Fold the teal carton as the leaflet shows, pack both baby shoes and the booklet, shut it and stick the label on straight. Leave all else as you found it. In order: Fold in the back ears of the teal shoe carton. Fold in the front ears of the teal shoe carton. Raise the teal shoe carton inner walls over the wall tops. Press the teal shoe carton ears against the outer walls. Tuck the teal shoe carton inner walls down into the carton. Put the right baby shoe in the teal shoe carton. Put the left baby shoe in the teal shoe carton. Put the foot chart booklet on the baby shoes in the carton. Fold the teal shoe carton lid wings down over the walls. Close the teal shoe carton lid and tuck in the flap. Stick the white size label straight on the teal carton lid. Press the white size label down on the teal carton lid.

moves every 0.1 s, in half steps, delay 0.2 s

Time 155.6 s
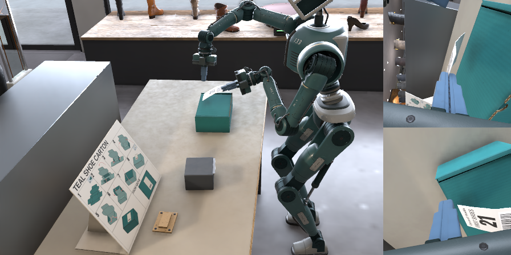C532 R502728731488598481595505468000e564661789 L522729704404525493526597496000e590750643

R501510477 L501514498
R505520457 L504528498
R506524448 L506534499
R506524448 L506536499
R506522448e483502464 L508534498
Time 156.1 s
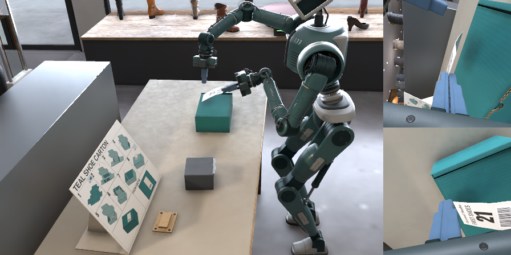C532 R502730726488598481595505468000e562662786 L522732704404525493526597496000e591750642

R506522448 L511532498
R506522448 L511528498
R505524453 L510524500
R503532471 L507516500
R501540488
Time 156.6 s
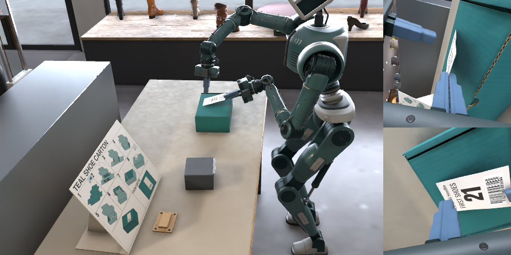C532 R504736712488598481595505468000e557664776 L525741704404525493526597496000e595752639

R500544500
R500538500
R502522501e498506496
L500498500500500500514
R500510500 L500498500
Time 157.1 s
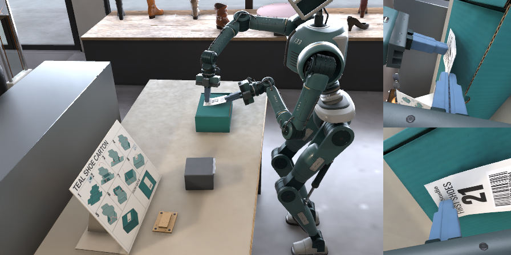C532 R504746708488598481595505468000e555670773 L526743704404526493526597496000e596752638

L500496500e492498497
L500494500
L500494500
hold
hold
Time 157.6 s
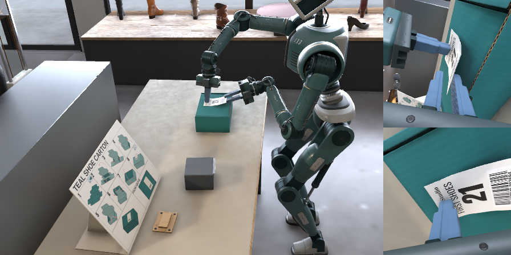C532 R504746708488597481594505468000e555669773 L526742704403525493526597496014e595752638

L498500499
hold
hold
hold
hold
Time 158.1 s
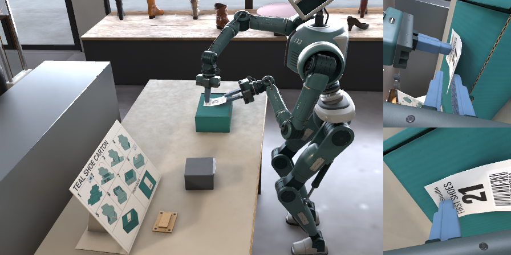C532 R504746708488598481594505468000e555669773 L526741704404525493526597496014e595752638

L497502501
hold
hold
hold
L514498497
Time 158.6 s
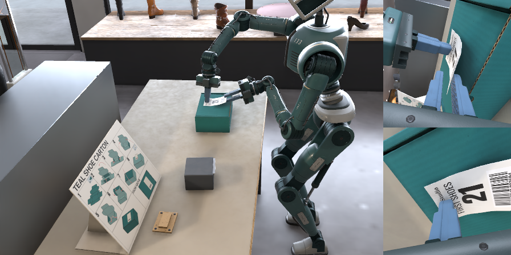C532 R504746708488598481594505468000e555669773 L526742704404525493526597496014e595752638

L527494489498502499500
L522486464495512489500
L507476437491522482500e495494426
L492472419486528474500e478482408
R500506500 L480470412481530470540e469470404
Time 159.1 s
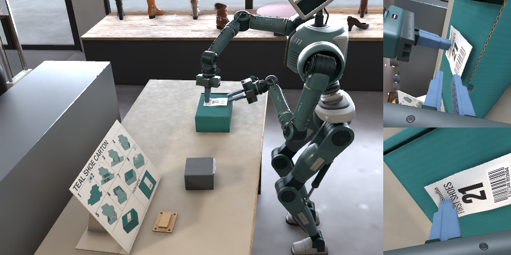C532 R504746708488597481594505468000e555669773 L530740700404528496529596494014e597753634

R500490500 L474472410474532470540e462460404
R506474499 L473480412467532470540e457450407
R535476495 L472486413461532471540e454440415
R563496492 L471490415459530472540e458434423
R547518495 L471492415458530474534e465432430
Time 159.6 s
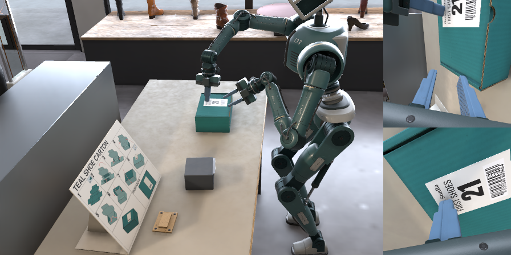C532 R504744708488598481595505468000e555667773 L525732676416553513546581463038e588743608

R516530498 L472492420459528475500e472436442
R501524498 L482496452475516483500e484460467
R500506500 L496498485e494486491
R502490501
R507474500 L500500500500500500500
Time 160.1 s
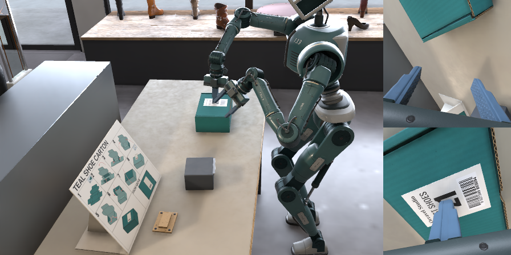C532 R513746707488597481594505468000e556666776 L518729656433574510547552428081e580727591

R535478495
R562496491
R545518494
R516530498e498504496
R503524499 L499502502
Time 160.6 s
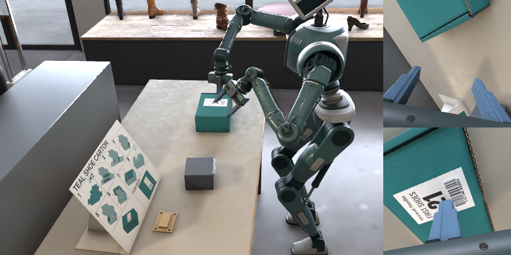C532 R521743706488597481595505468000e558663778 L518729655434574510547551428081e580727590

hold
hold
hold
R499468504
R500432514497500501540
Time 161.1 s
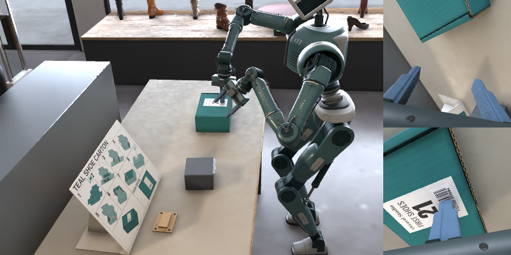C532 R523747705488597481595505468000e558663777 L518729656434574510547551428081e580727591

R502430540492500502540
R504450565487498501540e545486579
R502462579484498502540
R501468583483500500540
R504470583483500500540
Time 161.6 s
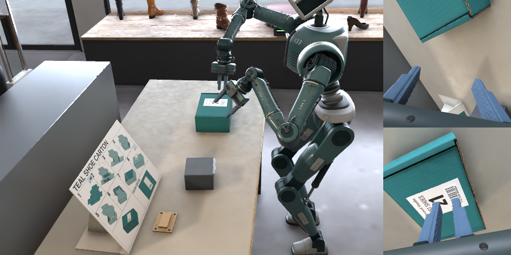C532 R523734714487596476595504468017e565658789 L518729656434574510547551428081e580727591

R504470583484500502540
R504470583484500502540e571514566
R505474578486500500540
R502484547493500500540
R500496514497500501539
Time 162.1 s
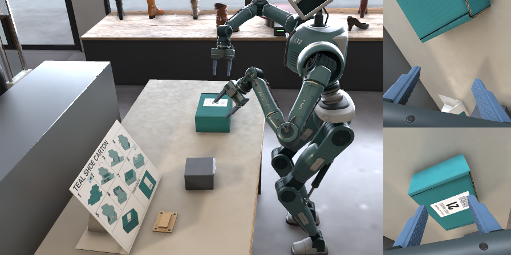C532 R525724739485590459595501468067e583663811 L518729656434574510547551428081e580727591

hold
hold
R500500500
hold
hold
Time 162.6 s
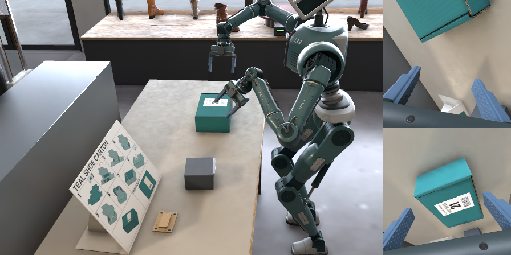C532 R525723743485589457595500468110e589664815 L518729656434574510547551428081e580727591

hold
hold
hold
hold
hold
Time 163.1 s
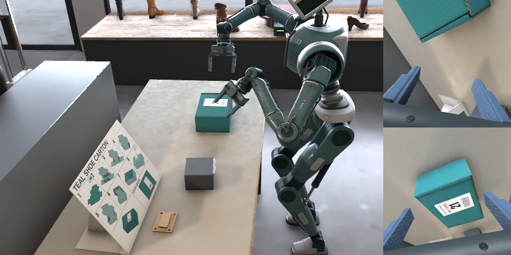C532 R525723743485589457595500468110e589664815 L518729656434574510547551428081e580727591

hold
hold
hold
hold
hold
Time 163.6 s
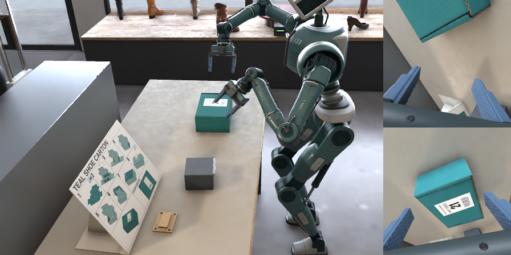C532 R525723743485589457595500468110e589664815 L518729656434574510547551428081e580727591

done
